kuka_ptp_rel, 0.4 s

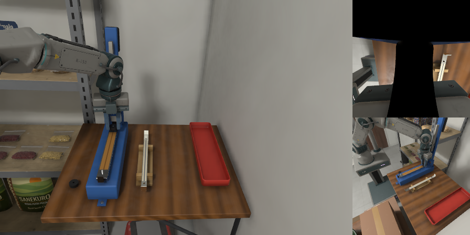R joints -25 44 29 74 -19 65 -42, 517 414 91, -1 4 -100, 99 11 -1, 24. Torso joints 469. Base. Camera 636 -306 575, 12 84 -53, 99 -10 7

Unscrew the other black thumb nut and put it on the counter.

PTP_REL {A1 3.41, A2 3.02, A3 7.28, A4 -2.36, A5 -5.44, A6 4.03, A7 -32.41}
GRIP(18.5)
